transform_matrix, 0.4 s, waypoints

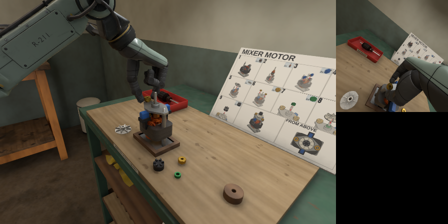R 619 156 158, 0 -1 -100, 95 31 0, 12, tips 19 34 148, 22 77 149, 8 54 76, -13 51 67. Camera 524 -346 350, 27 86 -43, 96 -29 2
matrix: -0.305 0.952 0.001 0.619 0.952 0.305 -0.006 0.156 -0.006 -0.001 -1.000 0.158; gripper: 0.012; thumb: 0.019 0.034 0.148; index: 0.022 0.077 0.149; middle: 0.008 0.054 0.076; ring: -0.013 0.051 0.067

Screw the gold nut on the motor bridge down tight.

matrix: -0.796 0.606 -0.005 0.620 0.606 0.796 0.003 0.157 0.006 0.000 -1.000 0.159; gripper: 0.013; thumb: 0.019 0.033 0.149; index: 0.021 0.078 0.150; middle: 0.008 0.054 0.083; ring: -0.013 0.049 0.077
